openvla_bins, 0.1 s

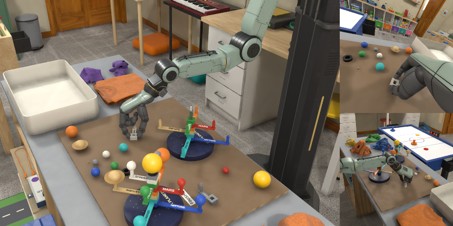R -133 76 1296, 0 96 29, -100 0 0, 9, tips 20 36 148, 22 75 149, 8 53 86, -13 49 76. Base. Camera 1543, 0 -85 -53

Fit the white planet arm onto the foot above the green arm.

128 125 126 128 128 128 0 128 128 128 128 128 128 128 128 127 128 128 128 128 128 128
